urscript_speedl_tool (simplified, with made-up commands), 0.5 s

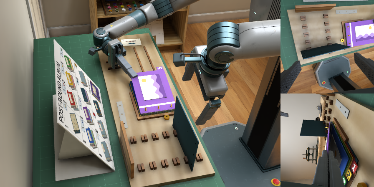R -3 846 1066, 57 19 -80, -4 98 20, 1. L 167 621 686, -8 93 35, -22 -36 91, 128. Base. Camera 924, 2 66 75, 100 -3 0

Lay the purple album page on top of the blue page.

right: speedl(in_tool([-0.001, 0.006, -0.003, -0.12, 0.00, -0.04]), a=5)
right: rq_move(215)
left: speedl(in_tool([0.000, 0.000, 0.000, 0.00, 0.00, 0.00]), a=5)
left: rq_move(0)
set_base([0.000, 0.000, 0.000])
